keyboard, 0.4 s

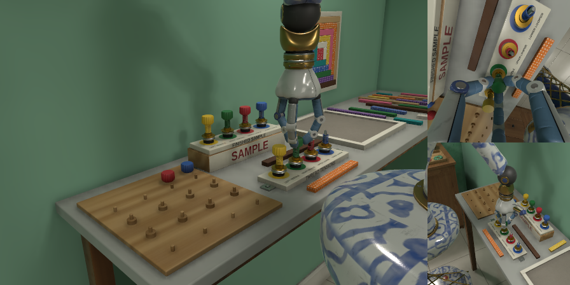R 166 238 718, 1 100 0, 57 0 -82, 20, tips 0 -18 146, 16 9 146, -16 9 146. Base. Camera 314, -1 32 95, 100 4 0

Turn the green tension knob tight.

> e17 z4 thumb 0 -16 6 index 20 9 9 middle -20 12 10
